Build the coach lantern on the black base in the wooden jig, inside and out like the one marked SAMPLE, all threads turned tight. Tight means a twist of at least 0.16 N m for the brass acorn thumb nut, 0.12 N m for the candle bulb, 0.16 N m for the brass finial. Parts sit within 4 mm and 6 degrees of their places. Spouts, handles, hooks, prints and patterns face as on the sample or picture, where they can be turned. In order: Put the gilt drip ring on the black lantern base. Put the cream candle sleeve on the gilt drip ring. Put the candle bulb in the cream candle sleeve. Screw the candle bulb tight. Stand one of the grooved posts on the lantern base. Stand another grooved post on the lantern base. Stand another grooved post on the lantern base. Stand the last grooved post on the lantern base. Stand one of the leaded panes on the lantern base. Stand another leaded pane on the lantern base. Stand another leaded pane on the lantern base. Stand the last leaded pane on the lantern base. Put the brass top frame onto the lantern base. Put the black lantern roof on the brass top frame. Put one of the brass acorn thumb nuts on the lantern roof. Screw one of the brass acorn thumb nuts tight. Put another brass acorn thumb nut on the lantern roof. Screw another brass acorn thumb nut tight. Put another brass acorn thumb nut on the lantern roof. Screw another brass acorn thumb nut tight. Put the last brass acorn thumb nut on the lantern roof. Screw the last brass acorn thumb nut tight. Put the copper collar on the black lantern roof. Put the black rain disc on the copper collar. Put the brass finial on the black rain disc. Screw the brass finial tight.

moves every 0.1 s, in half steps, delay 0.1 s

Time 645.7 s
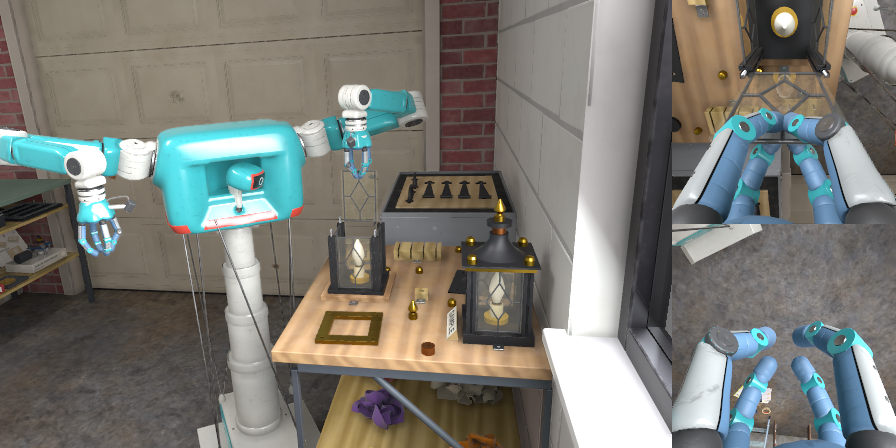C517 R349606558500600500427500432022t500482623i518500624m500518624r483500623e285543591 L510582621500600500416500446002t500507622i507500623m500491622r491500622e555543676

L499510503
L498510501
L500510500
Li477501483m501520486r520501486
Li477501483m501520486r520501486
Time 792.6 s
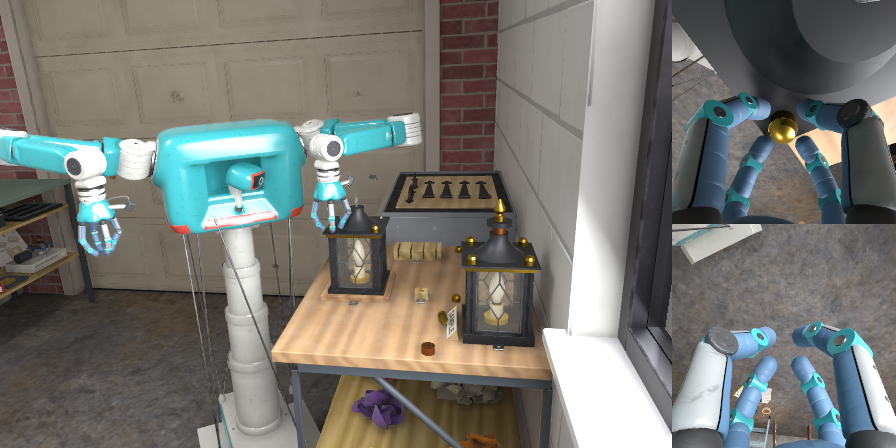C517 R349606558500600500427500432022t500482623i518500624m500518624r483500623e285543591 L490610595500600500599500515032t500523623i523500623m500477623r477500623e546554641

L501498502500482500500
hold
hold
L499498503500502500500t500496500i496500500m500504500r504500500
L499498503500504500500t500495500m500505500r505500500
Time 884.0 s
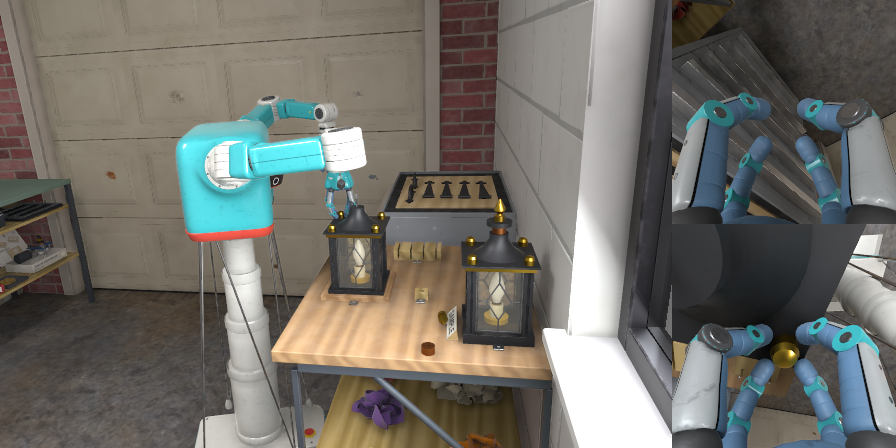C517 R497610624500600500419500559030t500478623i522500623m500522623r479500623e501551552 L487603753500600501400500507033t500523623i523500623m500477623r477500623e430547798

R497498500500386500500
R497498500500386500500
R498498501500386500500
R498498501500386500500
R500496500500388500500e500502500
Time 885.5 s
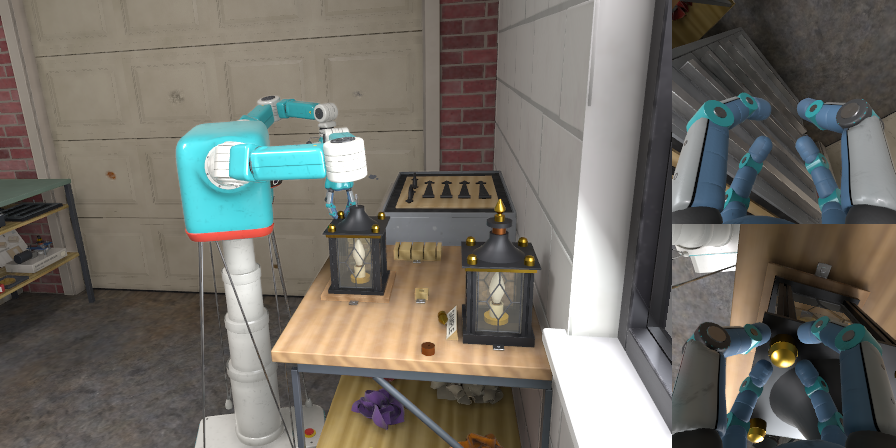C517 R497611624500600500580501440032t500477623i523500623m500523623r477500623e501557552 L487603753500600501400500507033t500523623i523500623m500477623r477500623e430547798

R497496500499386498500e501502502
R498496501500386500500
R498498501500386500500
R497498500500386500500
R497498500500388500500e500502500
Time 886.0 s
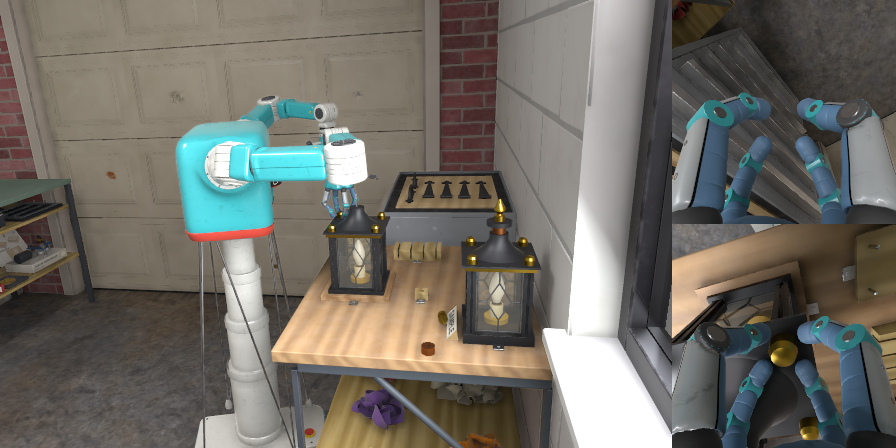C517 R497610624500600500592500540032t500477623i523500623m500523623r477500623e501558552 L487603753500600501400500507033t500523623i523500623m500477623r477500623e430547798

R497498500500388500500
R500498500500390500500
R500498500500400500500
R500496500499416498500
R497496500499450498500
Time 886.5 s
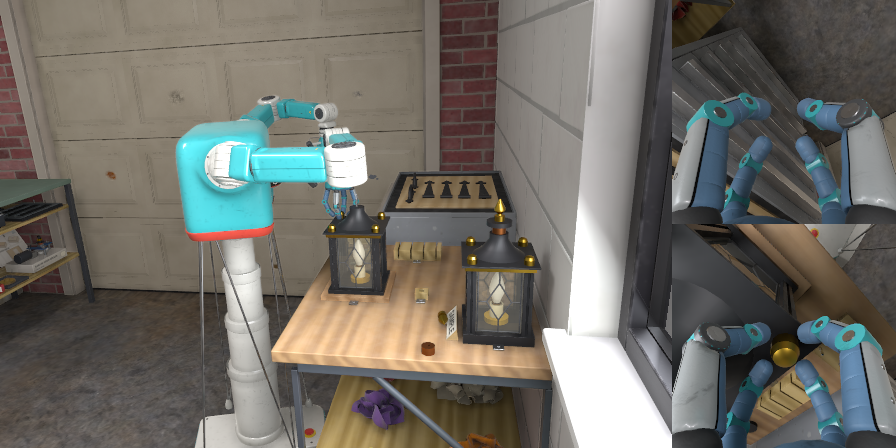C517 R497610624500600500519500598032t500477623i523500623m500523623r477500623e501560552 L487603753500600501400500507033t500523623i523500623m500477623r477500623e430547798

R497498500500482500500
hold
hold
R498498501500502500500t500503500i497500500m500496500r503500500
R498498501500504500500t500504500i496500500r504500500
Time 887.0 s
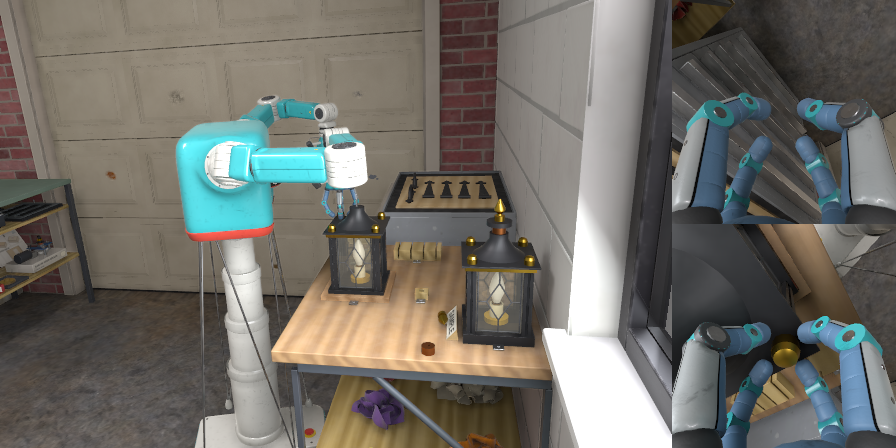C517 R497610624500600500504500600032t500477623i523500623m500523623r477500623e502560552 L487603753500600501400500507033t500523623i523500623m500477623r477500623e430547798

R497496500500504500500i496500500m500495500r504500500
R499496498500504500500t500504500i496500500m500495500r504500500
R499498498500504500500t500504500i496500500m500495500r504500500
R499498498500504500500t500504500i496500500m500495500r504500500
R497498500500504500500t500504500i496500500m500499500r504500500
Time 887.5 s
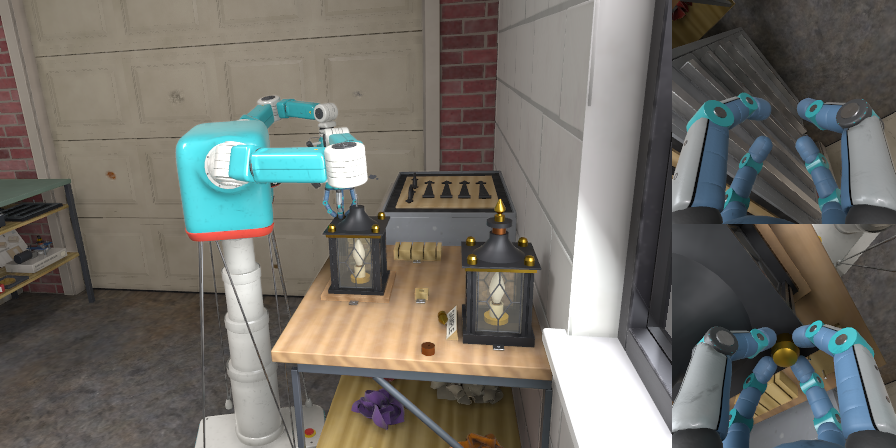C517 R497610624500600500508500600020t500483623i518500623m500517623r483500623e502560552 L487603753500600501400500507033t500523623i523500623m500477623r477500623e430547798

R498498501500512500500t500499500i501500500m500500499r505500500
R500498500500548500500t500501500i499500500m500497499r501500500
R499498498500588500500t500511494i483500491m500481490r516500491e498492501
R497498500500608500500t500522487i469500480m500469480r528500480
R497496500500612500500t500524484i466500474m500466474r532500475
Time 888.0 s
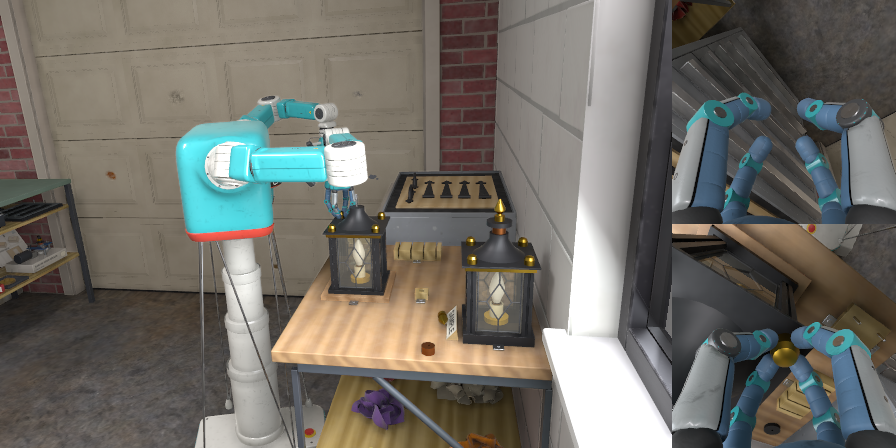C517 R497611624500600500551500586016t500485623i516500623m500515623r486500623e501559552 L487603753500600501400500507033t500523623i523500623m500477623r477500623e430547798

R497496500500612500500t500524484r532500475
R498494501500614500500i467500474m500466474r532500475
R498494501500614500500t500524483i466500474m500466473r532500474
R498494501502614499500i466500473r533500473e499490498
R498494501500612500500t500526481i464500470m500464470r534500470
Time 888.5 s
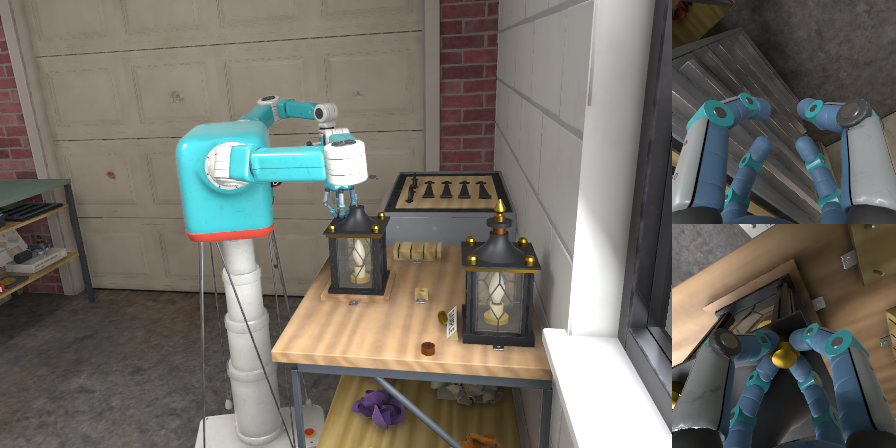C517 R497611624499600500600501500014t500486622i515500622m500514622r487500622e501559552 L487603753500600501400500507033t500523623i523500623m500477623r477500623e430547798

R500494500500612500500
R500494500500614500500
R500494500500614500500
R501494502500614500500e500488503
R501494502500614500500
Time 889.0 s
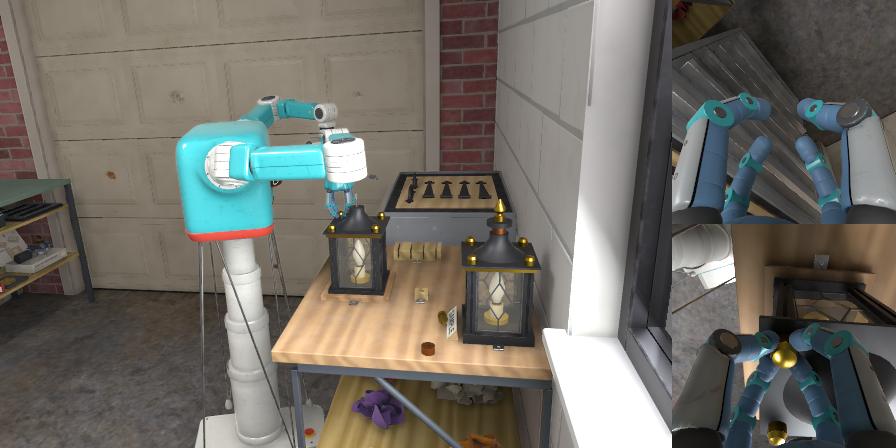C517 R497611624499600500551500414014t500486622i515500622m500514622r487500622e501557552 L487603753500600501400500507033t500523623i523500623m500477623r477500623e430547798

R500494500499614498500
R502494499500612500500
R502494499500612500500
R502494499500614500500
R502494499499614498500e500488503
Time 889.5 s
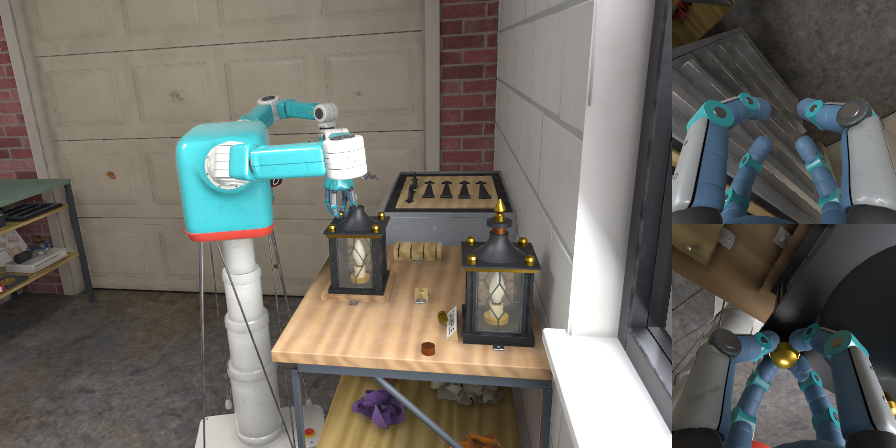C517 R497611624499600500451500413014t500486622i515500622m500514622r487500622e501556552 L487603753500600501400500507033t500523623i523500623m500477623r477500623e430547798

R502494499499614498500
R502494499500614500500
R500494497502614499500
R500494497500614500500e497484500
R500494497500614500500
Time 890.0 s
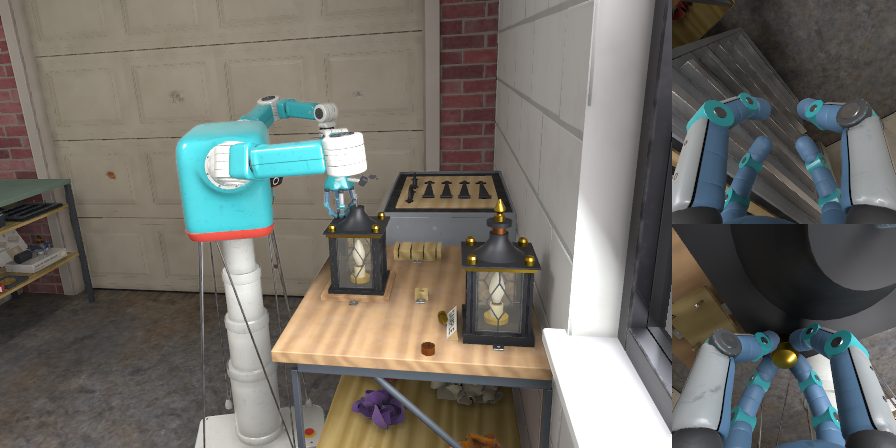C517 R497611624500600500400500499014t500486622i515500622m500514622r487500622e501554552 L487603753500600501400500507033t500523623i523500623m500477623r477500623e430547798

R500494497500614500500
R500494497500612500500
R499492498500612500500
R499492498500604500500
R499494498500568500500
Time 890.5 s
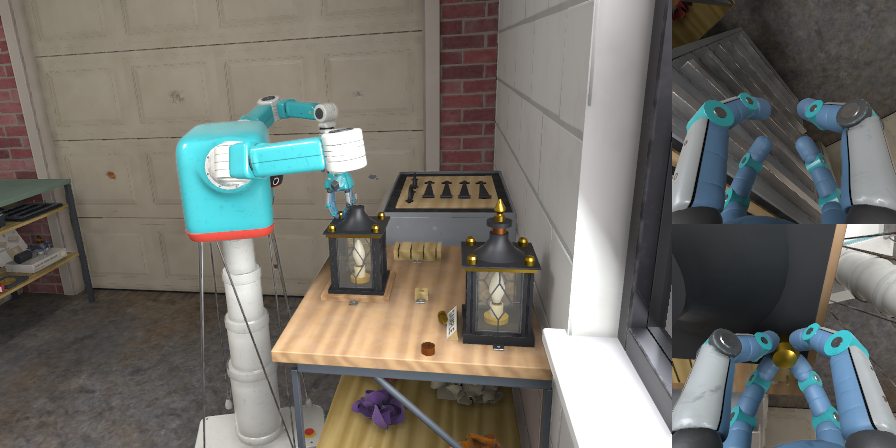C517 R497611624500600501448499585014t500486622i515500622m500514622r487500622e501552552 L487603753500600501400500507033t500523623i523500623m500477623r477500623e430547798

hold
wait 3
Rt500520487i471499480m501471480r528499480
R499492498499498498500t500507497i489500495m500489495r511500495
R499492498499496498500t500499500i501500500m500501500r499500500
R499494498500492500500t500498500i502500500m500502500r498500500
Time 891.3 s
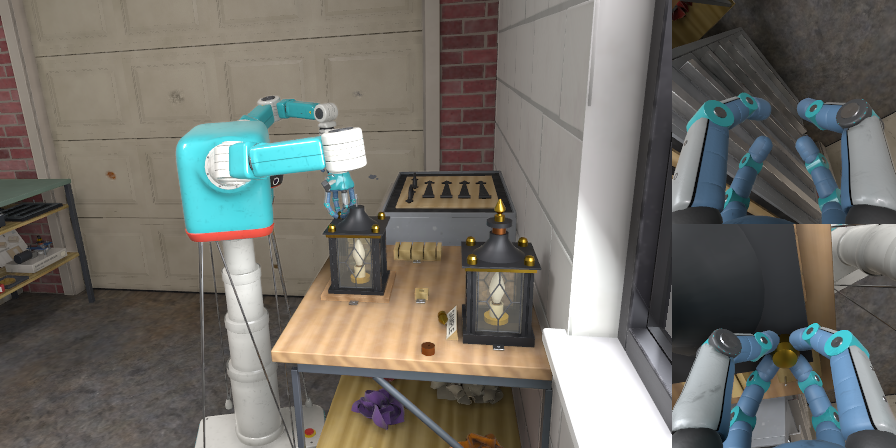C517 R497611624500600500465500594015t500486622i515500623m500514623r487500622e501551552 L487603753500600501400500507033t500523623i523500623m500477623r477500623e430547798

R499496498500482500500t500497499i502500499m500502499r497500499
R497498500500466500500t500496499i503500499m500503499r497500499
R497498500500434500500t500494500i505500500m500506499r493500500
R497498500500404500500t500495501m500506500
R497498500500390500500m500504501r495500501e500502500
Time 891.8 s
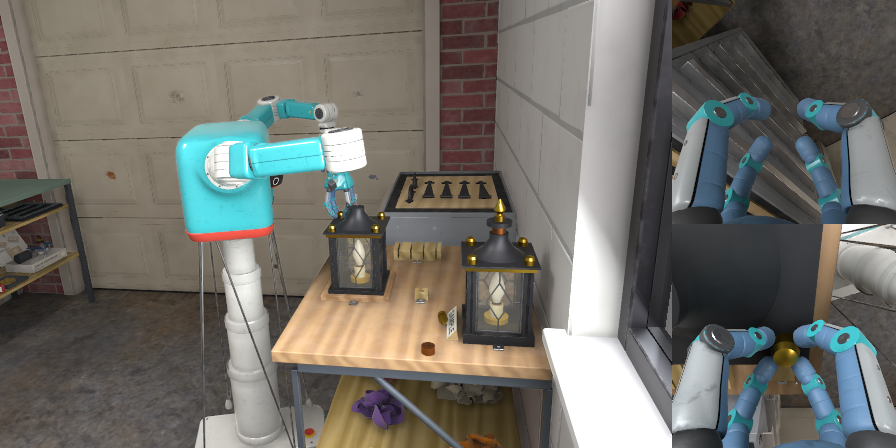C517 R497611624500600500440500580025t500480622i520500622m500519622r482500622e501552552 L487603753500600501400500507033t500523623i523500623m500477623r477500623e430547798

R497498500500388500500
R499498498499388498500
R499498498499386498500
R497498500500386500500
R498498501500386500500
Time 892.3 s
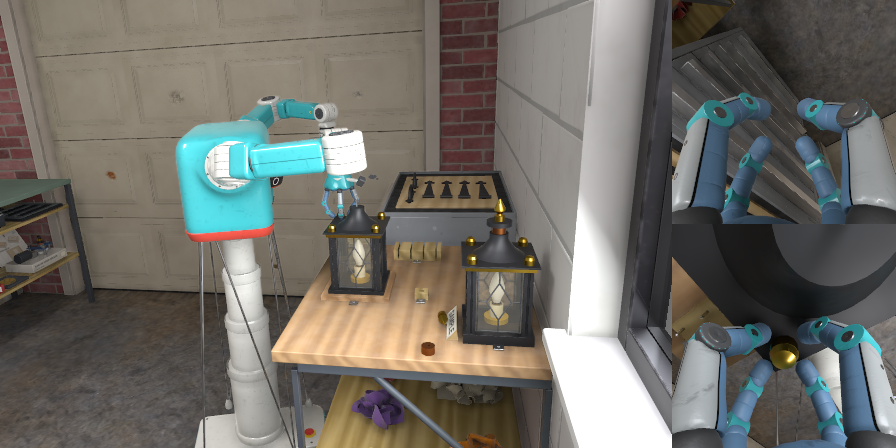C517 R497611624500600500401500490032t500477623i523500623m500523623r477500623e501553552 L487603753500600501400500507033t500523623i523500623m500477623r477500623e430547798

R498498501500386500500
R500496500500388500500e500502500
R499496498500388500500
R499498498500386500500
R497498500500386500500
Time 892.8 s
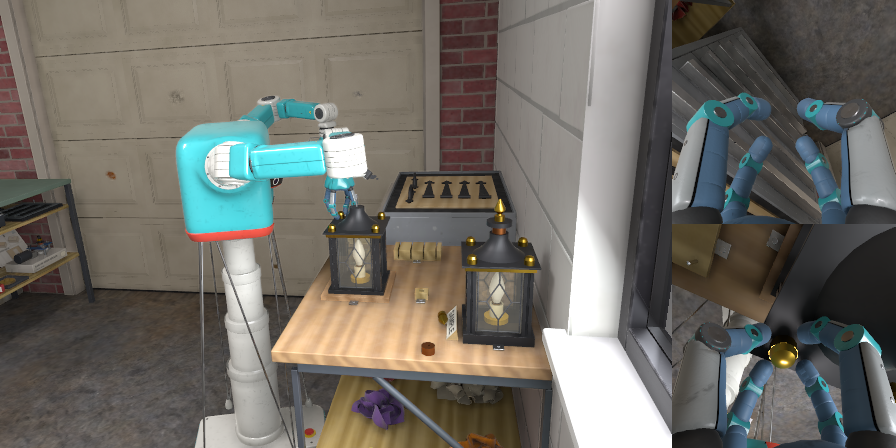C517 R497610624500600500458500409032t500477623i523500623m500523623r477500623e501555552 L487603753500600501400500507033t500523623i523500623m500477623r477500623e430547798

R498498501502388499500
R498498501502388499500e500500503
R499498498499386498500
R499496498499386498500
R498498501500388500500
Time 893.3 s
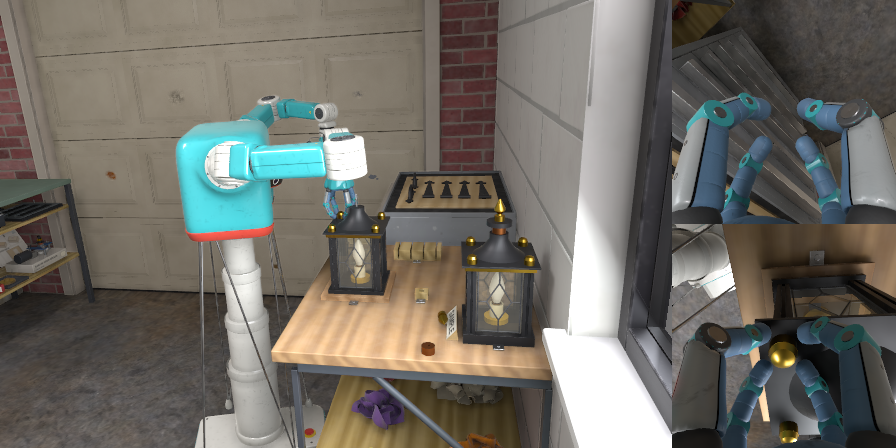C517 R497611624500600500558500419032t500477623i523500623m500523623r477500623e501556552 L487603753500600501400500507033t500523623i523500623m500477623r477500623e430547798

R500498500500388500500
R499498498500388500500
R497496500500386500500
R497496500500386500500
R498498501500388500500e500498500
